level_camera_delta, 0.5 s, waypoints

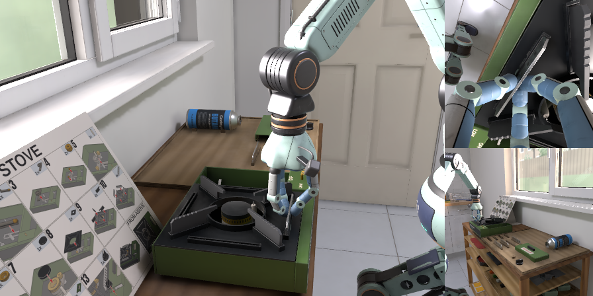R 108 397 698, 2 100 -1, -97 2 24, 2, tips 0 -11 146, 7 5 145, -5 5 146. Base. Camera 497, -1 37 93, 100 3 0

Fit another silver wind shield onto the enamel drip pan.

R500501500500500500518t500493500i508504501m490505501
